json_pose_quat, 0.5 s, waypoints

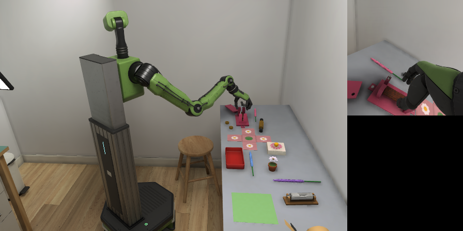R 627 -417 100, 7 6 -100, 61 -80 0, 47, tips 15 16 124, 24 78 126, 6 78 125, -10 40 66. Base. Camera -821 -1331 872, 61 66 -43, 71 -70 -6
{"arm": {"position": [0.627, -0.417, 0.100], "rotation": [0.016, -0.947, -0.319, -0.043], "gripper": 0.047, "thumb": [0.015, 0.016, 0.124], "index": [0.024, 0.078, 0.126], "middle": [0.006, 0.078, 0.125], "ring": [-0.010, 0.040, 0.066]}, "base": [0.000, 0.000, 0.000]}

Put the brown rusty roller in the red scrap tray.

{"arm": {"position": [0.628, -0.416, 0.039], "rotation": [0.019, -0.945, -0.320, -0.059], "index": [0.023, 0.078, 0.126]}}
